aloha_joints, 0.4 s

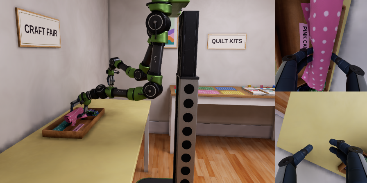R joints 39 18 94 -8 -70 -163, 517 -585 1001, 9 0 -100, -57 82 -5, 44, tips 0 -31 145, 12 30 147, -12 29 147. L joints -18 -2 92 -43 -24 -135, 616 107 908, 54 0 -84, 84 -2 54, 40, tips 0 32 145, 12 -25 147, -12 -26 147. Torso joints 728. Base. Camera 110 1533 1326, 7 -98 -18, -100 -7 1
[-0.306, -0.028, 1.602, -0.751, -0.413, -2.360, 0.32, 0.000, 0.032, 0.145, 0.012, -0.025, 0.147, -0.012, -0.026, 0.147, 0.685, 0.317, 1.645, -0.140, -1.226, -2.841, 0.35, 0.000, -0.031, 0.145, 0.012, 0.030, 0.147, -0.012, 0.029, 0.147, 0.728, 0.000, 0.000, 0.000]

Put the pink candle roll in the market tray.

[-0.297, 0.005, 1.555, -0.764, -0.402, -2.338, 0.20, 0.000, 0.021, 0.143, 0.012, -0.015, 0.144, -0.012, -0.017, 0.145, 0.685, 0.317, 1.644, -0.140, -1.226, -2.841, 0.35, 0.000, -0.032, 0.146, 0.012, 0.030, 0.147, -0.012, 0.030, 0.147, 0.728, 0.000, 0.000, 0.000]
